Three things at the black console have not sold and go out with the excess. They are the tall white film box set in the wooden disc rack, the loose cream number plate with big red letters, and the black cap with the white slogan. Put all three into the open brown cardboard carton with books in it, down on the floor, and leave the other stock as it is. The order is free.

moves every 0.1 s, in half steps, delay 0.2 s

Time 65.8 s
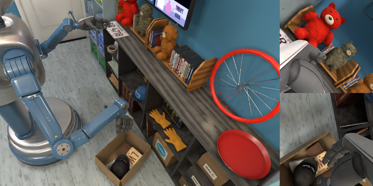C547 R492810436490580441532559574038t521537677i530596678m506596678r482597672l461599655e413753373 L445687602590504456456499410136t521515675i530352677m506351678r482350673l460353646e296763604

hold
hold
hold
hold
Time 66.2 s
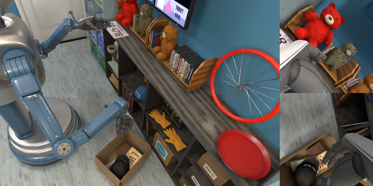C547 R492809436489579440532560574038t521537677i530596678m506596678r482597672l461599655e414753374 L445687602590504456456499410136t521515675i530352677m506351678r482350673l460353646e296763604

hold
hold
hold
hold
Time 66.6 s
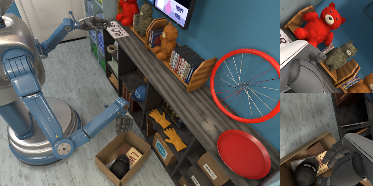C547 R492809436489579440532560574038t521537677i530596678m506596678r482597672l461599655e414753374 L445687601590504456456499410136t521515675i530352677m506351678r482350673l460353646e296763604

hold
hold
hold
hold
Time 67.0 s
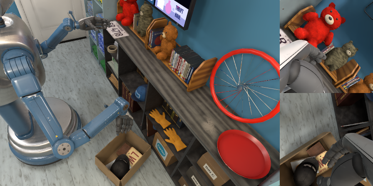C547 R492809436489579440532560574038t521537677i530596678m506596678r482597672l461599655e414753374 L445687601590504456456499410136t521515675i530352677m506351678r482350673l460353646e296763604

done
